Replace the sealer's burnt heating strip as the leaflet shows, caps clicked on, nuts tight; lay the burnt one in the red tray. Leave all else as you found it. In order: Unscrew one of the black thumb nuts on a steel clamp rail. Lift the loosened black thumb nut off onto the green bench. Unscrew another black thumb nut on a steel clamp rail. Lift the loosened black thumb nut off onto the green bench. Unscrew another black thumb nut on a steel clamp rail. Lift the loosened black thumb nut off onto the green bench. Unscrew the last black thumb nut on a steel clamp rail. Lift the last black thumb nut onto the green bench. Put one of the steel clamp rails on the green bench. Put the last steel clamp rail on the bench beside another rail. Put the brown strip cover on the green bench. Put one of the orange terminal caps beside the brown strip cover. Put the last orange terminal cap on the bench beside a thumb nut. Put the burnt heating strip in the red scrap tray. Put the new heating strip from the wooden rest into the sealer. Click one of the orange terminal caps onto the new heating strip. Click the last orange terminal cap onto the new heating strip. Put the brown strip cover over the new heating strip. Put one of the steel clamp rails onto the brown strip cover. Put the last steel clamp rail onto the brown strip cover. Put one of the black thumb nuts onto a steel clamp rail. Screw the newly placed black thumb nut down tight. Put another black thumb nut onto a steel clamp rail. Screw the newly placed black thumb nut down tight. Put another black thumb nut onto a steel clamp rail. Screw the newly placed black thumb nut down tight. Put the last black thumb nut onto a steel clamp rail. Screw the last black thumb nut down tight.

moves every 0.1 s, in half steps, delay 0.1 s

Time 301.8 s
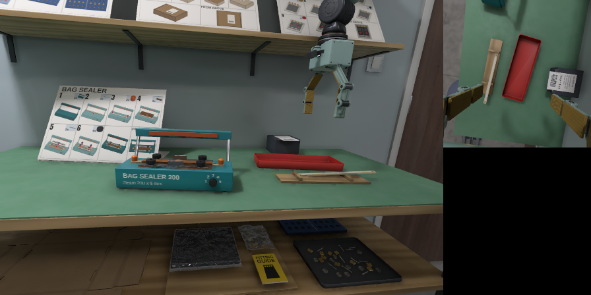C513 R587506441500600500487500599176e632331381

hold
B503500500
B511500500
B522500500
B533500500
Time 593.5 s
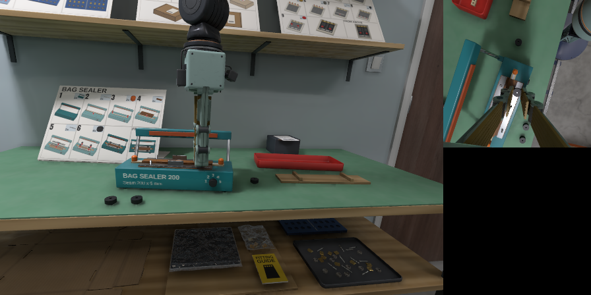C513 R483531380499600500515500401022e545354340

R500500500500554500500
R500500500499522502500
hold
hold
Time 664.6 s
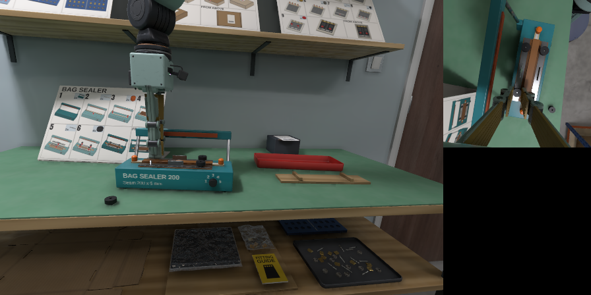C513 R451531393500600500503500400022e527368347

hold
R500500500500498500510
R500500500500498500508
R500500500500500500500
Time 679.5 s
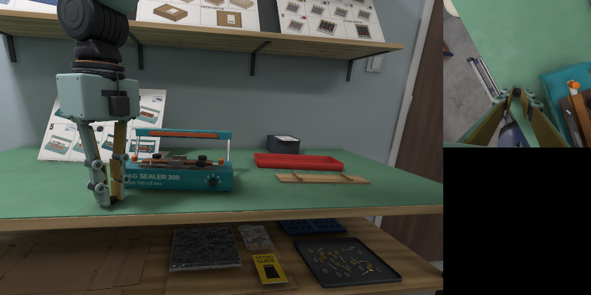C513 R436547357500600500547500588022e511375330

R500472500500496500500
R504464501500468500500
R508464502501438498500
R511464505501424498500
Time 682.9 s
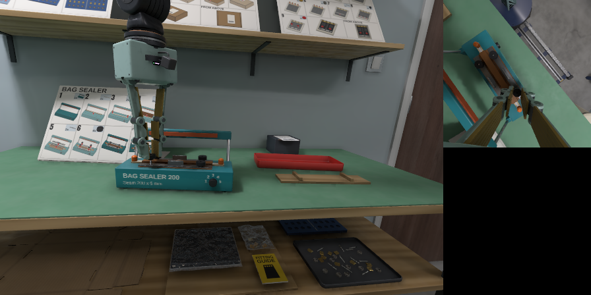C513 R451528380500600500435500424022e528364339

R500510500
R500510500
R500508500
R500506500
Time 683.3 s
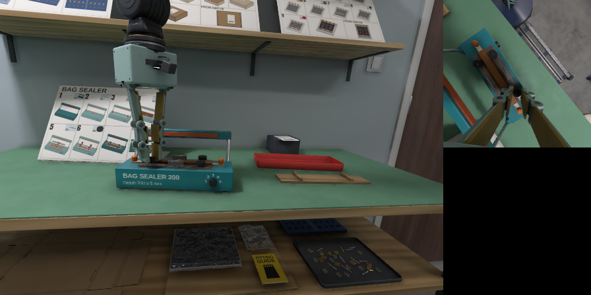C513 R451530380500600500435500424022e527365340

hold
hold
R500502500500534500500
R500502500500568500500
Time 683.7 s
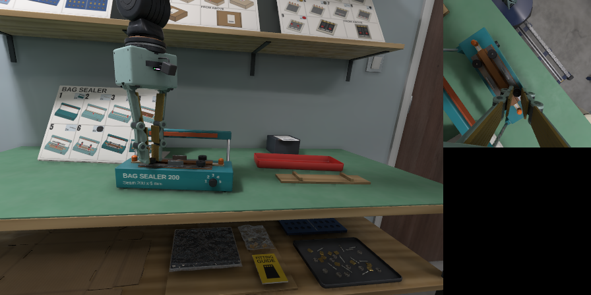C513 R451530380500600500433500425022e527365340

R500502500500580500500
R500502500500580500500
R500502500500580500500
R500502500500580500500
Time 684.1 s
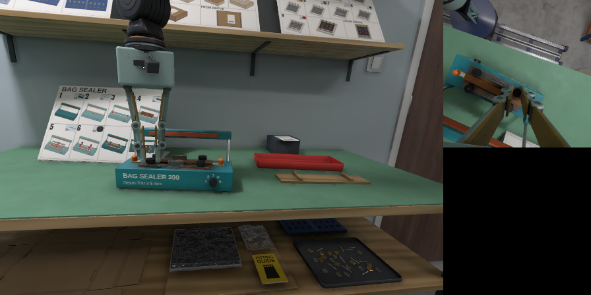C513 R451531380500600500403500476022e527365340

R500502500500580500500
R500502500500580500500
R500502500500580500500
R500502500500580500500
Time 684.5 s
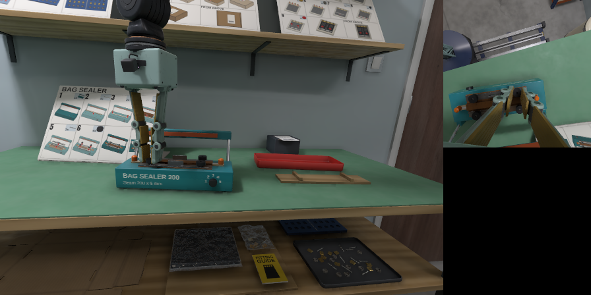C513 R451531380500600500406500535022e527365340

R500502500500580500500
R500502500500580500500
R500502500500580500500
R500502500500580500500
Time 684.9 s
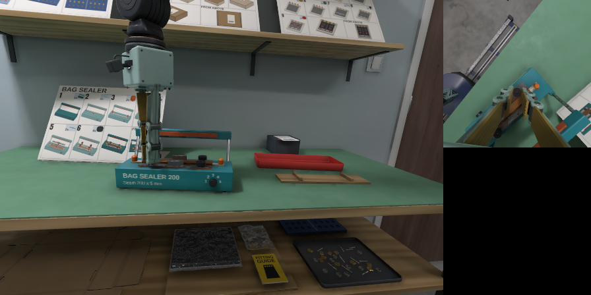C513 R451531380500600500443500582022e527365340

R500502500500580500500
R500502500499580502500
R500502500499578502500
R500502500500578500500
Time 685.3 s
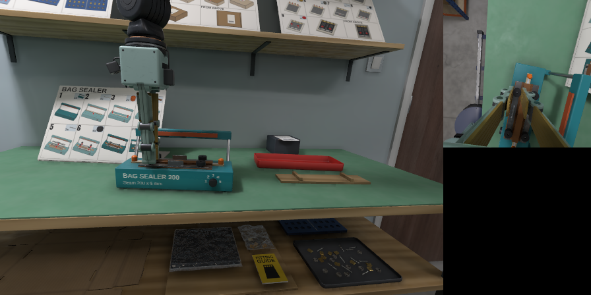C513 R451531380500600500500500600022e527365340

R500502500498580499500
R500502500498580499500
R500502500500580500500
R500502500500580500500
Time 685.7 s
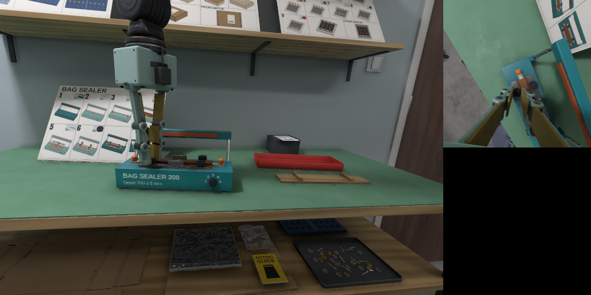C513 R451531380500600500557500582022e527365340

R500502500500580500500
R500502500500578500500
R500502500500578500500
R500502500500580500500
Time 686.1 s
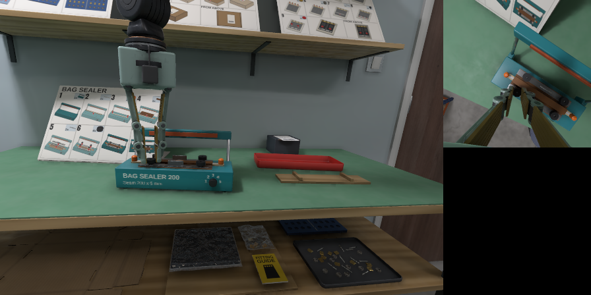C513 R451531380500600500593500535022e527365340

R500502500500580500500
R500502500499578502500
R500502500499578502500
R500502500500580500500
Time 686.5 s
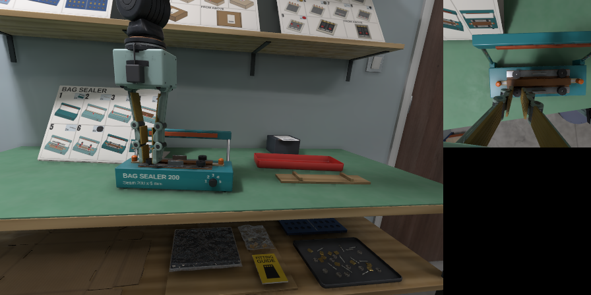C513 R451531380500600500597500476022e527365340

R500502500500580500500
R500502500500580500500
R499502502500580500500
R500502500499578502500
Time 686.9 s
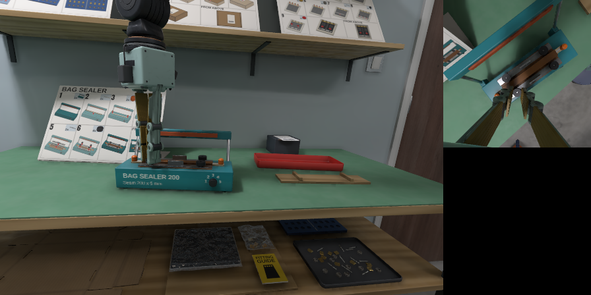C513 R451531380500600500566500425022e527365340

R500502500499578502500
R500502500500580500500
R500502500500560500500
R500502500500526500500
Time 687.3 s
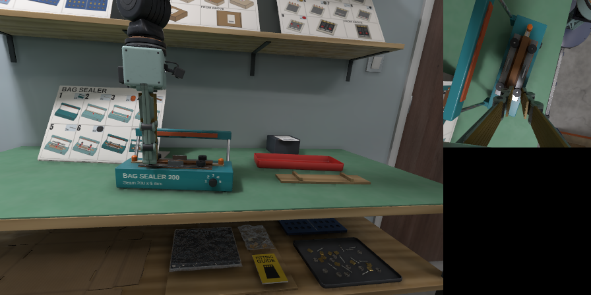C513 R451531380500600500513500401022e527365340

hold
hold
R500500500500500500500
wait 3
R500500500500500500510
R500500500500500500508
hold
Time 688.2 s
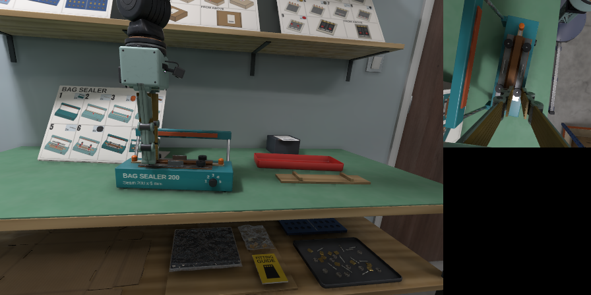C513 R451531380500600500507500400022e527365340

hold
R500500500500496500500
R500500500500472500500
R500502500500444500500
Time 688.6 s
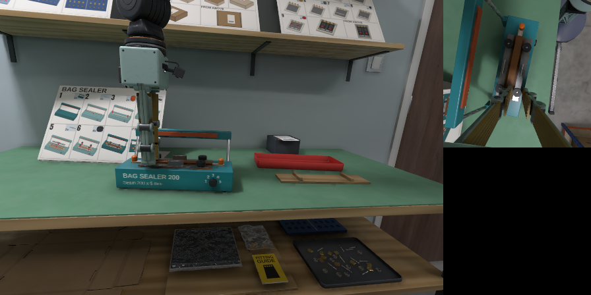C513 R451531380500600500508500400031e527365340

R500502500500430500500
R500500500500424500500
R500500500500422500500
R500500500500420500500
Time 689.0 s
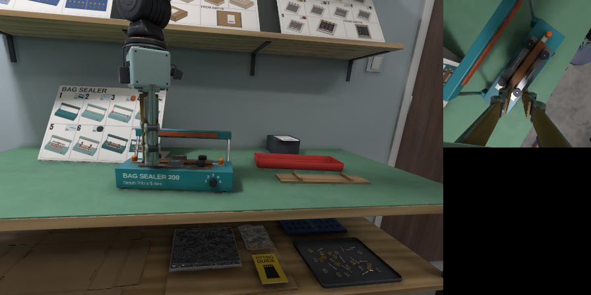C513 R451531380500600500554500416031e527365340

R500500500501420498500
R500500500501420498500
R500500500500422500500
R502500501500422500500
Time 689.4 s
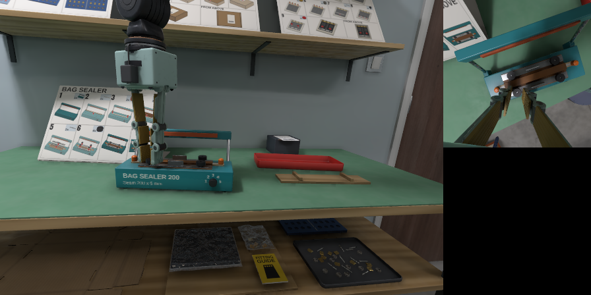C513 R451531380500600500592500462031e527365340

R500500500500420500500
R500500500500420500500
R500500500500422500500
R500498500500422500500
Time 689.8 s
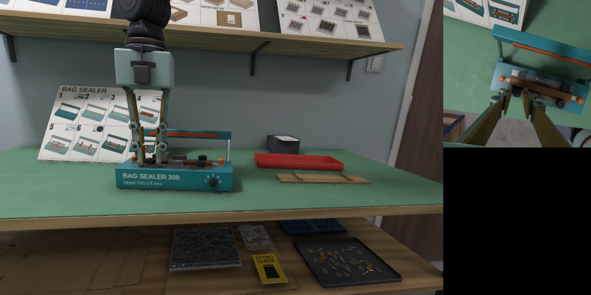C513 R451531380500600500598500521031e527365340

R500500500500420500500
R500500500500420500500
R500500500500422500500
R499500502500422500500
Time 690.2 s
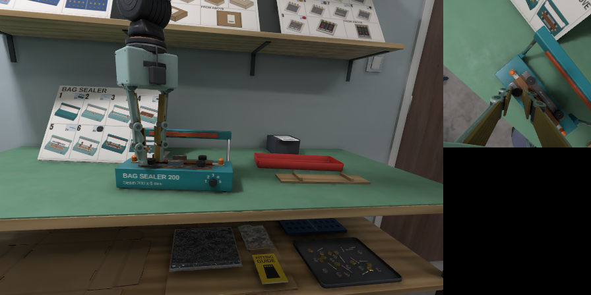C513 R451531380500600500569500573031e527365340

R500500500500420500500
R500500500500420500500
R500500500500420500500
R500500500500422500500
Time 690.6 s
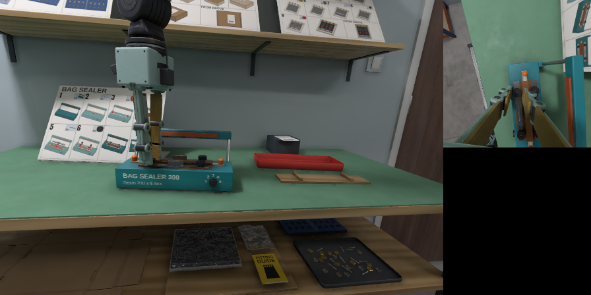C513 R451531380500600500515500599031e527365340

R500500500500422500500
R500500500502420501500
R500500500502420501500
R500500500500420500500
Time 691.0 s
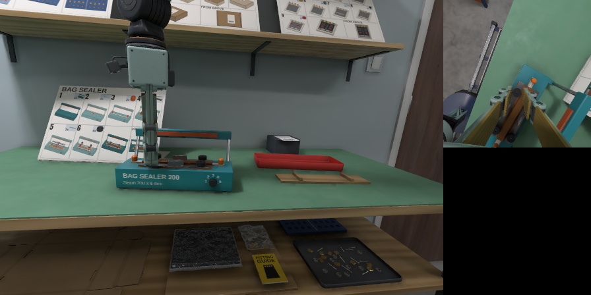C513 R451531380500600500457500590031e527365340

R500500500500422500500
R500500500500422500500
R500500500500420500500
R500500500500420500500
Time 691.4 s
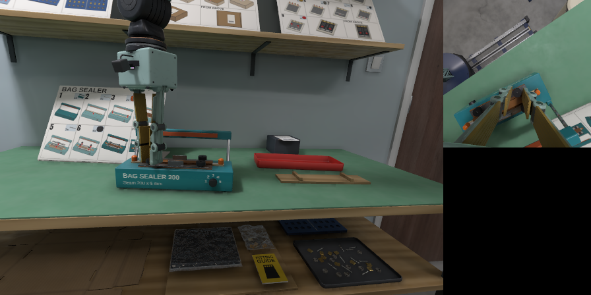C513 R451531380500600500413500550031e527365340

R500500500500422500500
R500500500500436500500
R500500500500466500500
hold
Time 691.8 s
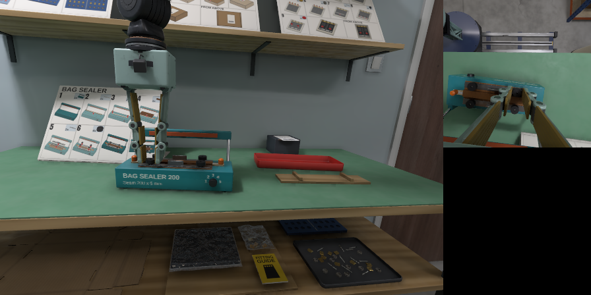C513 R451531380500600500400500496031e527365340

hold
hold
R500502500500502500487
hold
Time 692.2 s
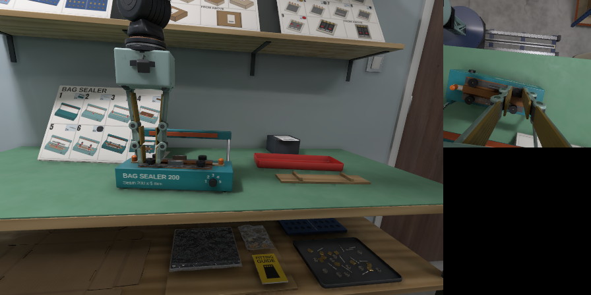C513 R451531380500600500400500492031e527365340

R500500500
hold
hold
hold
R500498500500514500493
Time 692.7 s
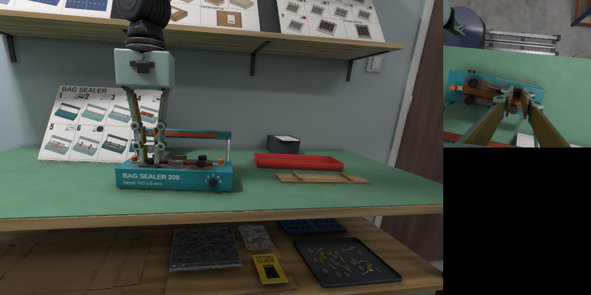C513 R451531380500600500400500492023e527365340

R500498500500546500504
R500498500500572500500
R500498500500580500500
R500498500500580500500
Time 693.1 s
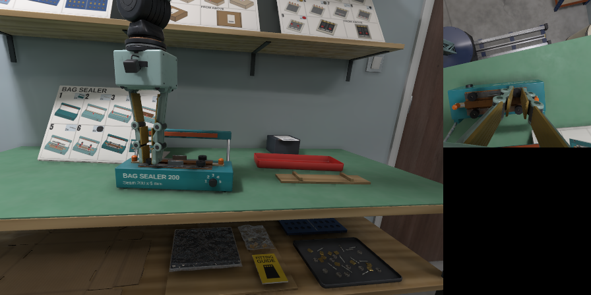C513 R451531380500600500405500530022e527365340

R500498500500578500500
R500498500500578500500
R500498500500580500500
R500498500500580500500
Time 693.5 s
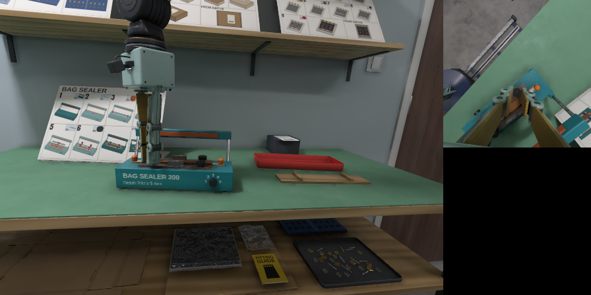C513 R451531380500600500438500579022e527365340

R500498500500578500500
R500498500500578500500
R500498500500580500500
R500498500500580500500
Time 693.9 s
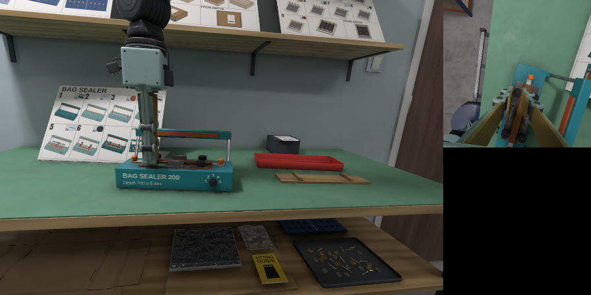C513 R451531380500600500494500600022e527365340

R500498500500580500500
R500498500500580500500
R500498500498580499500
R500498500500578500500
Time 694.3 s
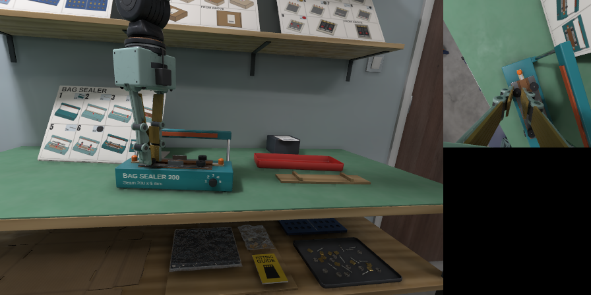C513 R451531380500600500552500585022e527365340

R500498500500578500500
R500498500499580502500
R500498500499580502500
R500498500500580500500
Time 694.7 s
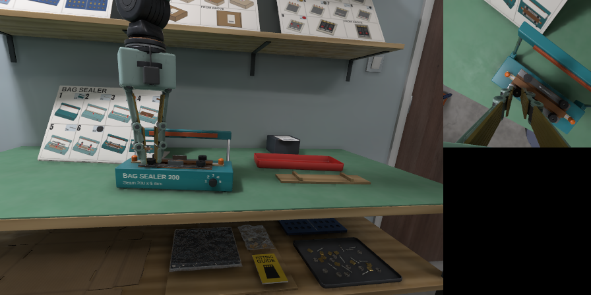C513 R451531380500600500591500541022e527365340

R500498500500580500500
R500498500500578500500
R500498500500578500500
R500498500500580500500
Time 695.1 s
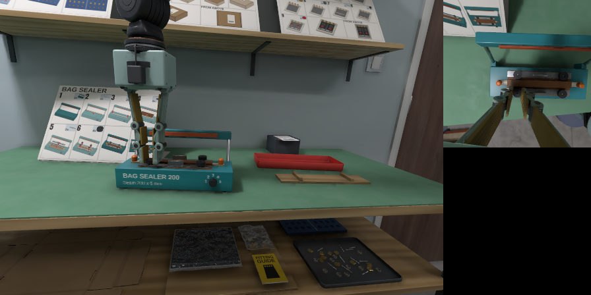C513 R451531380500600500598500482022e527365340

R500498500500580500500
R500498500500580500500
R500498500500578500500
R500498500500578500500
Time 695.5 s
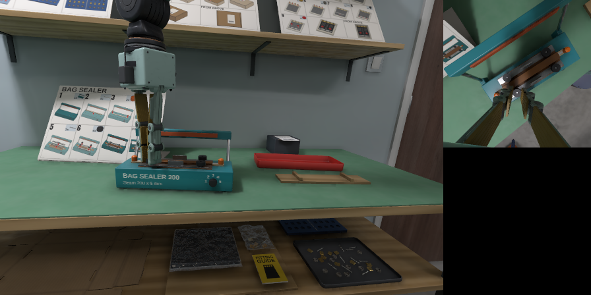C513 R451531380500600500570500429022e527365340

R500498500499580502500
R500498500499580502500
R500498500500570500500
R500498500500540500500
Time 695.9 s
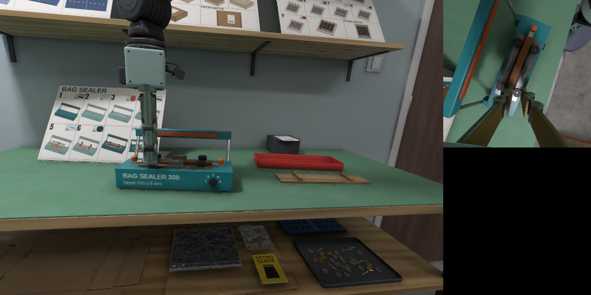C513 R451531380500600500519500402022e527365340

hold
R500498500500500500500
hold
R500498500500500500510
R500498500500500500508
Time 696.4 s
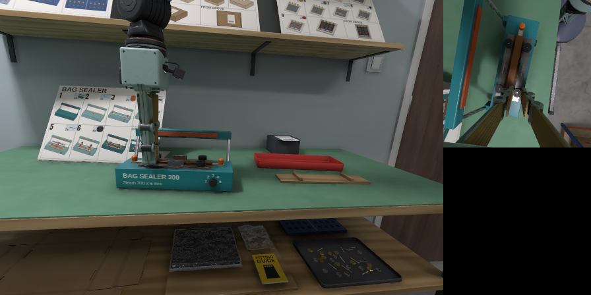C513 R451531380500600500508500400022e527365340

hold
hold
R500502500500490500500
R500502500500460500500
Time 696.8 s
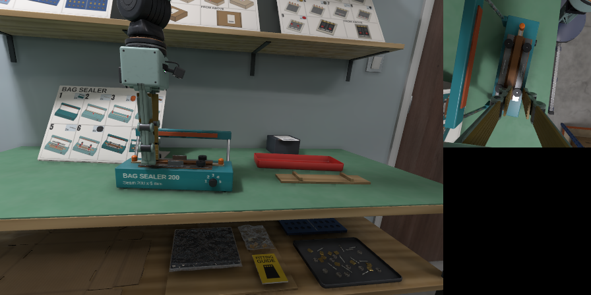C513 R451531380500600500508500400031e527365340

R500500500500432500500
R500500500500420500500
R500500500500420500500
R500500500500420500500
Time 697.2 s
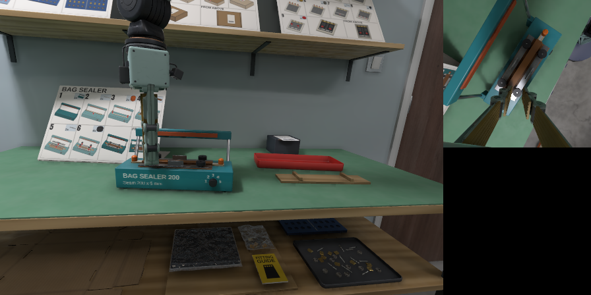C513 R451531380500600500549500413031e527365340

R500500500500420500500
R500500500500422500500
R500500500500422500500
R500500500500420500500
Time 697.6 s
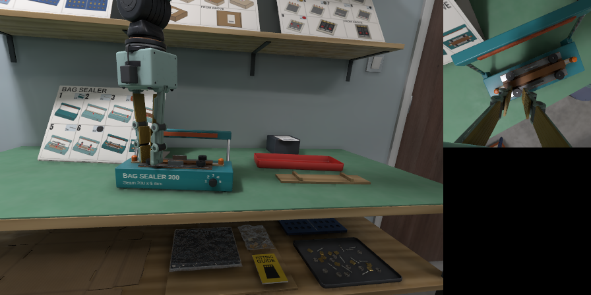C513 R451531380500600500590500456031e527365340

R500500500500420500500
R500500500500420500500
R500500500500422500500
R500500500500422500500
